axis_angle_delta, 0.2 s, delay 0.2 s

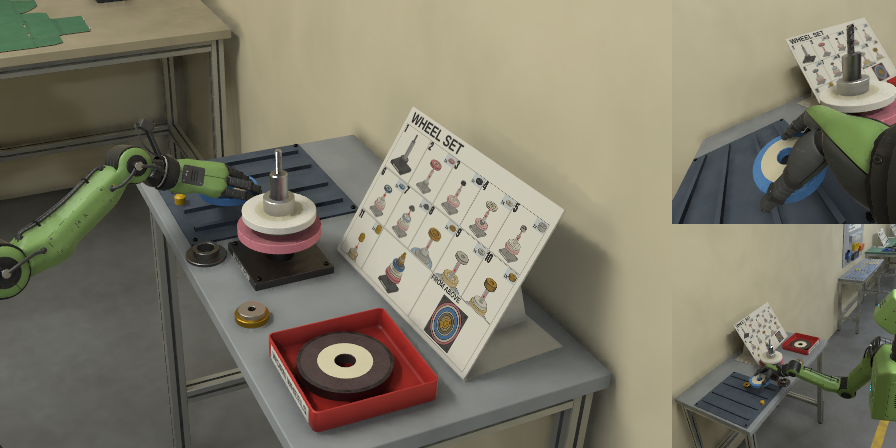R 666 -299 74, 71 34 -62, 50 -86 10, 96, tips 15 -11 124, 21 90 128, 3 113 123, -14 110 120. Base. Camera -304 -1609 930, 60 62 -50, 73 -69 2

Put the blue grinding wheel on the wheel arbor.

position: 0.0 0.1 6.5; rotation: 0.01 -0.01 -1.00 1.8; gripper: 8.2; thumb: -0.2 2.5 0.3; index: -0.1 -0.1 0.0; middle: 0.1 -1.7 0.3; ring: 0.2 -0.9 0.2
base: 0.0 0.0 0.0
